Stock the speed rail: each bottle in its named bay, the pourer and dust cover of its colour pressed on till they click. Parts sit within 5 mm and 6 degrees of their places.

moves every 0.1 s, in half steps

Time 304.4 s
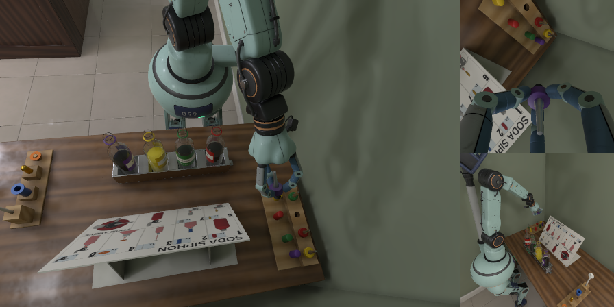C564 R537627292525583450525444421023t500482646i518511645m483510645e487525386

R454468508503532484500
R455472510503532484500
R455476510503532484500
R455478510503532484500
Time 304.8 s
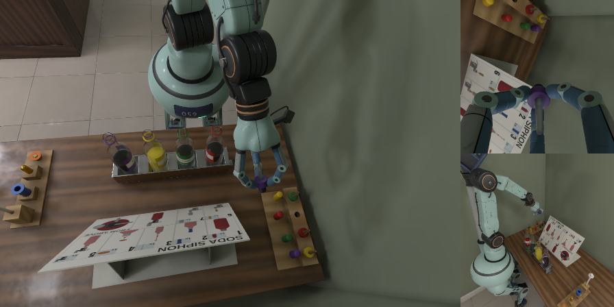C564 R527620294523580445497444417023t500482646i518510646m483510645e482523396

R455480510501532486500
R451484512501532486500
R453486512503532484500
R451488512503534484500
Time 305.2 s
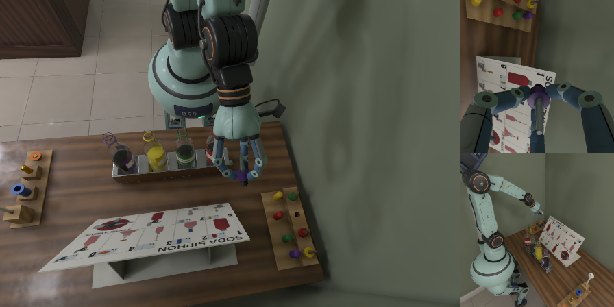C564 R516616296519579441470447420023t500482646i518510646m483510645e479522404

R451492512503532484500
R451494514503532484500
R451494512503532486500
R449498512503532486500
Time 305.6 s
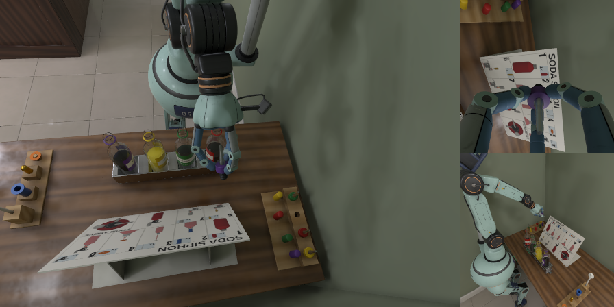C564 R505615299514578439445454430023t500482646i518510646m483510645e479522411

R451500512503534486500
R451502512505534486500
R451502512505532486500
R451504512505532488500
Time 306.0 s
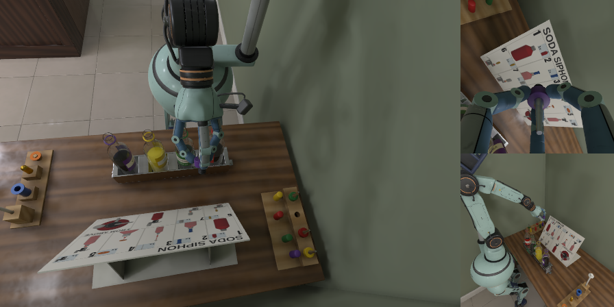C564 R494615302507578438425464445023t500482646i518510646m483510645e480522416

R451506512505534488500
R453508512505534488500
R453508510507534487500
R453508510507534487500
